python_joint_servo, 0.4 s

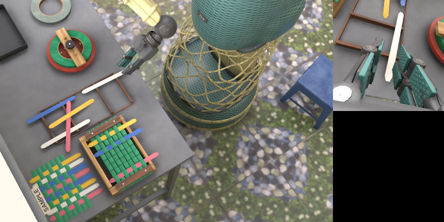R joints 115 26 68 141 53 91 124, 580 -7 82, 75 -6 -66, -9 -100 -1, 27. Torso joints 486. Base. Camera 1064 710 1684, -29 -27 -92, -79 61 7
arm.servo_j([2.006, 0.458, 1.178, 2.454, 0.924, 1.580, 2.157])
arm.gripper.move(0.027)
torso.move(0.486)
base.move(0.000, 0.000, 0.000)

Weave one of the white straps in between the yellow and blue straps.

arm.servo_j([2.011, 0.486, 1.166, 2.483, 0.915, 1.586, 2.166])
